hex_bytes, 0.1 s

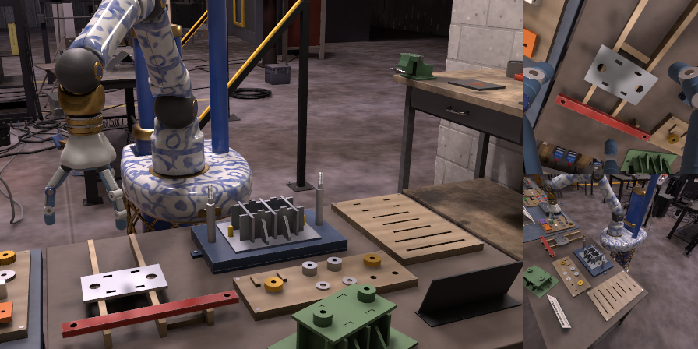R -300 390 919, 0 100 0, 93 0 36, 134, tips 0 -75 147, 65 38 146, -65 37 146. Base. Camera 1388, 0 33 94, 100 0 0

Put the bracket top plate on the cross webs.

7CE8588FF8008008000DC800800800800800800800800800800800800
